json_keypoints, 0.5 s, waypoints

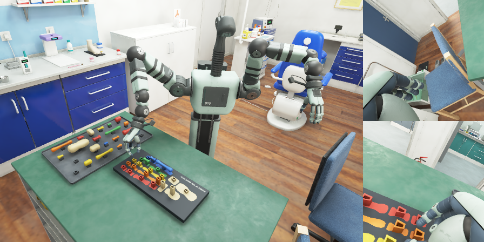R 450 -413 87, 33 25 -91, 61 -79 1, 12, tips 13 22 105, 13 57 105, 5 36 62, -9 34 55. L 435 352 319, 0 0 -100, -100 0 0, 81, tips 13 10 103, 18 -89 104, 3 -89 105, -11 -90 102. Base. Camera 1265 -235 796, -84 4 -54, 1 100 5
{"right": {"points": [409.5, -442.8, 195.8, 439.8, -400.0, 86.7, 459.3, -425.1, 87.0], "thumb": [12.8, 22.2, 104.5], "index": [12.9, 56.8, 105.5], "middle": [5.4, 36.3, 62.0], "ring": [-8.5, 33.7, 55.4]}, "left": {"points": [435.2, 352.0, 438.6, 384.8, 352.0, 318.7, 485.4, 352.0, 318.5], "thumb": [12.6, 10.3, 103.3], "index": [17.7, -89.0, 104.3], "middle": [3.4, -89.5, 105.3], "ring": [-10.5, -90.1, 102.1]}, "base": [0.0, 0.0, 0.000]}

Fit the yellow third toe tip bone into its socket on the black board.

{"right": {"points": [387.2, -577.6, 195.4, 436.5, -559.5, 86.4, 438.3, -591.2, 86.6], "thumb": [13.0, 22.6, 104.5], "index": [12.8, 57.0, 105.5], "middle": [5.4, 36.2, 61.3], "ring": [-8.5, 33.9, 55.2]}, "left": {"points": [435.9, 351.6, 438.3, 385.4, 351.5, 318.4, 486.0, 351.5, 318.2]}, "base": [-0.1, 0.0, 0.000]}
